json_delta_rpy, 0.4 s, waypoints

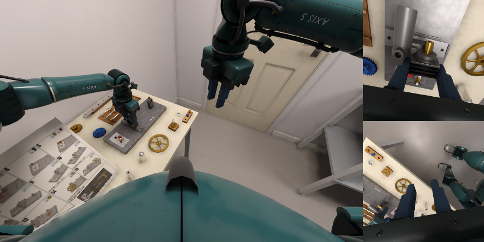R 396 -93 343, -1 0 -100, -88 -47 1, 28. L 532 243 97, -7 7 -100, -49 -87 -2, 44. Base. Head 0 50. Camera 107 0 594, 64 0 -77, 0 -100 0

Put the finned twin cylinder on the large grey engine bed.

{"right": {"position": {"x": -0.7, "y": -0.1, "z": 0.4}}, "left": {"position": {"x": -0.2, "y": -3.2, "z": -0.1}, "rotation": {"roll": -0.1, "pitch": -0.8, "yaw": 0.0}, "grip": 0.31}, "base": {"forward": 0.1, "left": -0.1, "turn_left": 0.0}, "head": {"pan": 0.1, "tilt": 0.0}}
